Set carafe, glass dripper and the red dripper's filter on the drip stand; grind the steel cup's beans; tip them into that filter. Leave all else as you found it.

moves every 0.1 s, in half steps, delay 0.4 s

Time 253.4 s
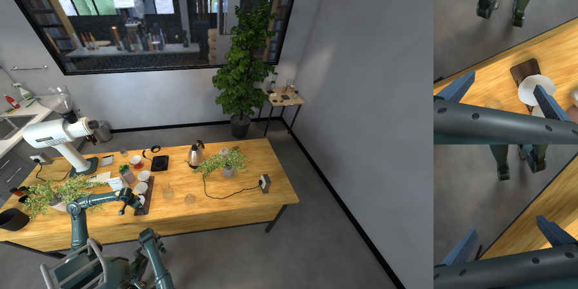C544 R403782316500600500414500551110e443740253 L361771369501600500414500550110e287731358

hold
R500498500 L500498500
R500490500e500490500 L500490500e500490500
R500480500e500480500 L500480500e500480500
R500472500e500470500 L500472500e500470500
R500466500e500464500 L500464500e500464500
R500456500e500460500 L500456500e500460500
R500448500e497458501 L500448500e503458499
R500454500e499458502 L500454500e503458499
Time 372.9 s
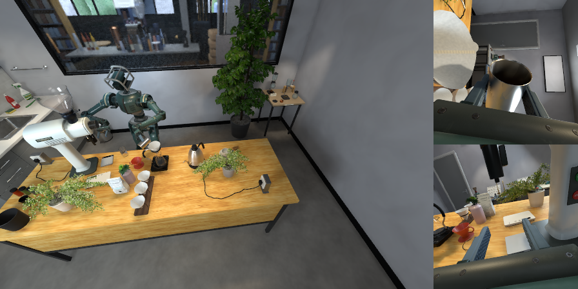C544 R211763551528508404404500472060e127757635 L351727488561507421490402484057e356733596

L507498508474498528500e507506508
L510498507475498526500
L510496507475498526500
L509498509475500526500
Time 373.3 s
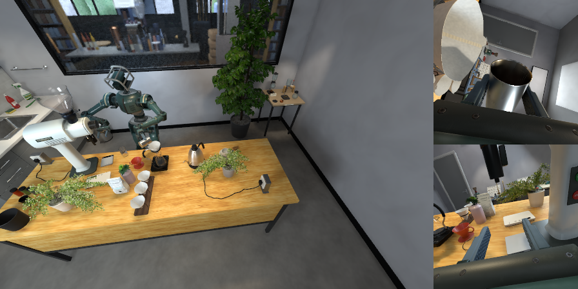C544 R211763551528508404404500472060e127757635 L352727489561504421514401505057e357736597

L509496509475500526500
L509496509477500527500
L509496509476500529500
L512496508476500529500
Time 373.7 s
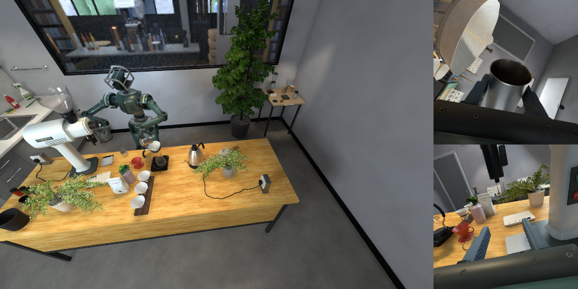C544 R211763551528508404404500472060e127757635 L354727491561501421533409524057e359738598

L510498507479500526500
L508498506483500523500
L506498505485500518500
L505498504491500511500
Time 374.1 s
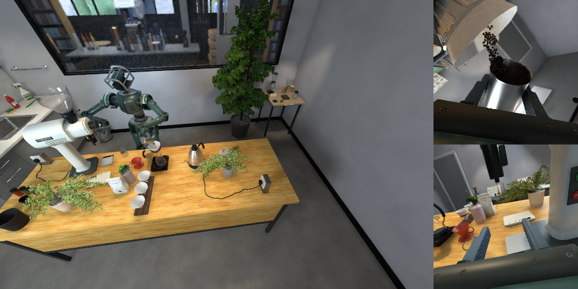C544 R211763551528508404404500472060e127757635 L356726492561500421549421538057e360739600

hold
hold
L500500500500500500500
hold
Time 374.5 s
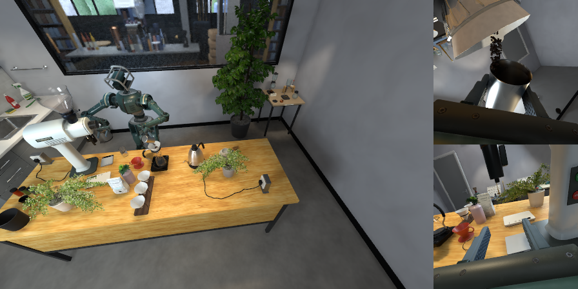C544 R211763551528508404404500472060e127757635 L358726494561500421560435547057e361741601

hold
hold
L496500498505500494500
L493498497513500486500
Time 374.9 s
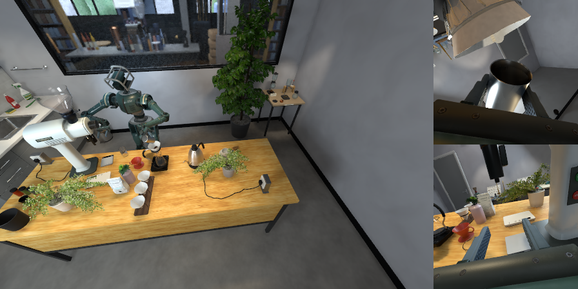C544 R211763551528508404404500472060e127757635 L358726494561500421561436547057e361741601

L488496497523500473500e497480492
L483492494533500462500
L482492492538502456500
L478494490541502453500
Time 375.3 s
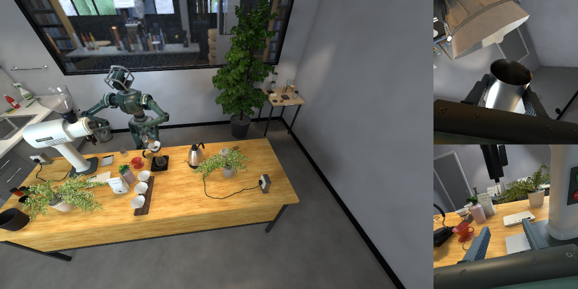C544 R211763551528508404404500472060e127757635 L358726494561500421559433545057e361741601

L477492492545502450500
L477492496545502450500
L477492503544504452500
L474494508544504452500
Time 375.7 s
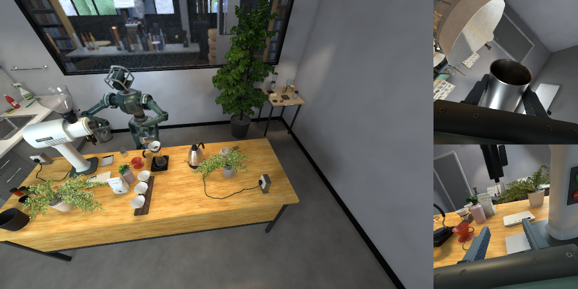C544 R211763551528508404404500472060e127757635 L354724492561502421536410525057e360737599

L474494514545504450500
L475496521547504451500
Re500500500 L475496526546506453500e503470503
L472496527546508453500
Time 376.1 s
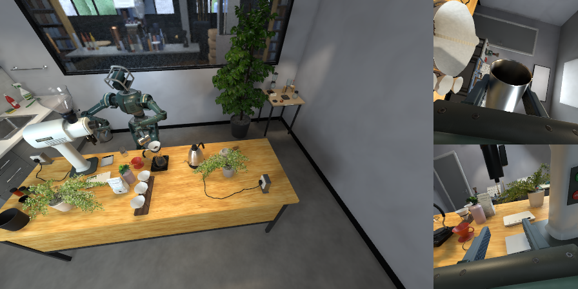C544 R211763551528508404404500472060e127757635 L348723492561507421495401488057e358732597

L469500534546508453500
L465506543548508454500
L463514558545508455500
L468522571542508460500
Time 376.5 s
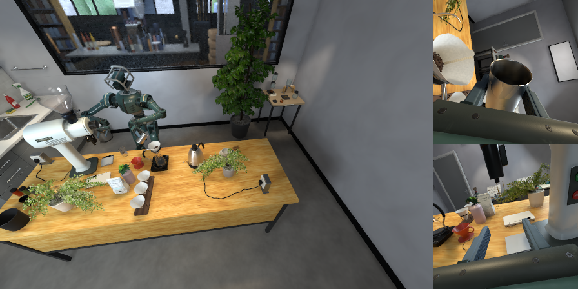C544 R211763551528508404404500472060e127757635 L343722497561511421464416460057e358727597

L490534575535506467500
L517544569527502475500
L548552559518498484500
L570554549513496491500
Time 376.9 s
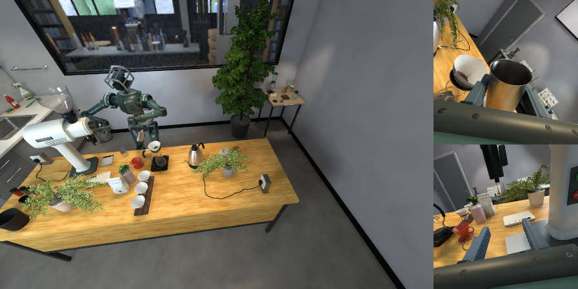C544 R211763551528508404404500472060e127757635 L335724507560517422437451440057e359723598

L581554544510494493500
L586552539507494494500
L589554536506494496500
L590552534506494496500
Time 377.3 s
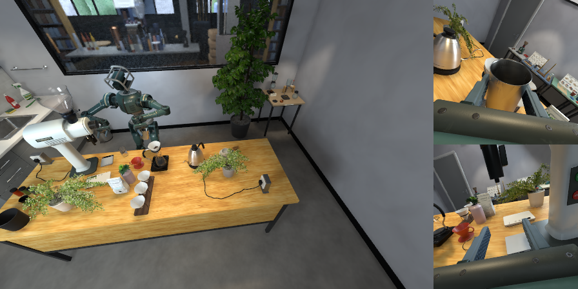C544 R211763551528508404404500472060e127757635 L344735523563521426430475433057e369725609

L588550534506492496500
L589550532504492495500
L590550530504494495500
L591550533506494496500
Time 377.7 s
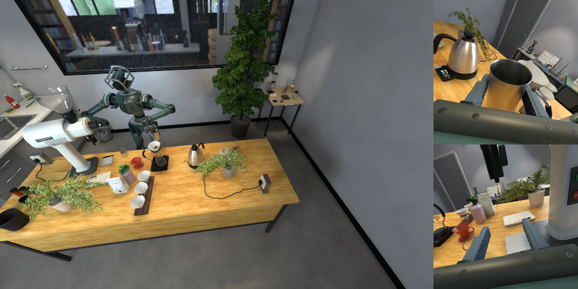C544 R211763551528508404404500472060e127757635 L363746531567523430432481429057e378729624

L591548533505492498500
L590548530505494498500
L591550531505494498500
L591548533504492495500
